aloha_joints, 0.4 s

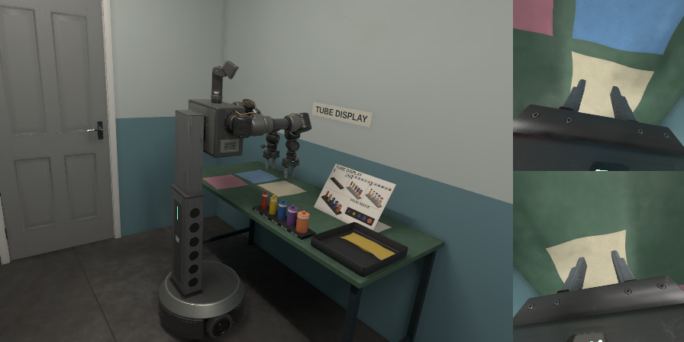R joints 94 8 -119 81 -62 8 75, 557 -100 933, -1 0 -100, -100 0 1, 46. L joints 94 9 -119 82 -62 8 74, 555 110 933, -1 0 -100, 100 0 -1, 46. Torso joints 827. Base. Camera -906 -1778 1636, 55 78 -30, 82 -56 7
[1.636, 0.157, -2.077, 1.435, -1.089, 0.137, 1.294, 0.42, 1.635, 0.133, -2.079, 1.417, -1.084, 0.143, 1.303, 0.42, 0.827, 0.000, 0.000, 0.000]

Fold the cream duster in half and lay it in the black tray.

[1.511, 0.079, -2.145, 1.129, -1.013, 0.182, 1.129, 0.42, 1.510, 0.027, -2.154, 1.089, -1.013, 0.200, 1.131, 0.42, 0.827, 0.000, 0.000, 0.000]
